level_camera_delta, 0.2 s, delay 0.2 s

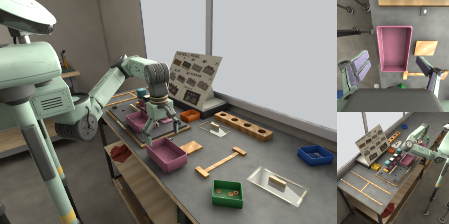R -52 405 654, -1 100 1, 84 0 54, 112. Base. Camera 514, -3 42 91, 100 7 0

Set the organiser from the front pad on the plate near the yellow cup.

R503502493500500499500 B500500500
